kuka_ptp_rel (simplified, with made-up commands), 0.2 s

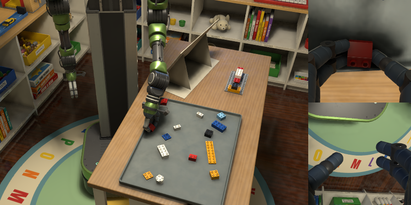R joints -11 -29 30 0 -18 0, -78 -253 626, 38 8 -92, 90 19 39, 45, tips 0 -32 145, 12 30 147, -12 30 147. L joints -2 -15 85 30 -38 133, 389 179 803, 0 0 -100, 87 -50 0, 25, tips 0 22 145, 12 -21 146, -12 -21 147. Torso joints 803. Base. Camera 1592 122 1989, -76 4 -65, 5 100 1

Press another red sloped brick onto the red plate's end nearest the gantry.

R: GRIP(45.4)
L: GRIP(10.5)
L: SET_thumb({thumb_x 0.0, thumb_y -1.2, thumb_z 0.3})
L: SET_index({index_x 0.0, index_y 1.6, index_z -0.4})
L: SET_middle({middle_x 0.0, middle_y 1.6, middle_z -0.3})
